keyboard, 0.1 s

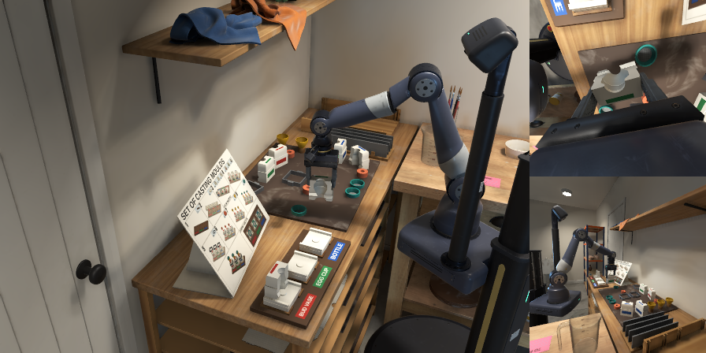R 187 900 1518, 4 100 0, -97 3 24, 74. Base. Camera 1050, 0 50 87, 100 1 0

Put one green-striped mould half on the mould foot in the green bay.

> a9 s21 q7 x10
